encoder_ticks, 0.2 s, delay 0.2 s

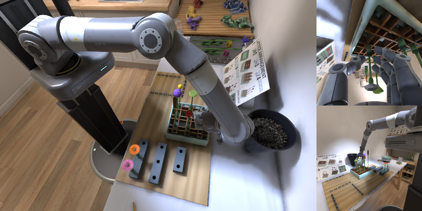R joints -26 80 -18 61 23 93 95, 554 292 125, -54 38 -75, -66 -74 10, 22, tips 0 -23 176, 30 21 178, 0 22 179, -30 20 178. Torso joints 928. Base. Camera 682 -148 835, -42 42 -80, 79 60 -10
1756,2962,1848,2744,2307,3109,3133,22,0,-23,176,30,21,178,0,22,179,-30,20,178,928,0,0,2048

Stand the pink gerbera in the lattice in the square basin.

1760,2965,1848,2738,2303,3114,3131,26,0,-26,176,30,23,178,0,24,179,-30,24,178,927,0,0,2048
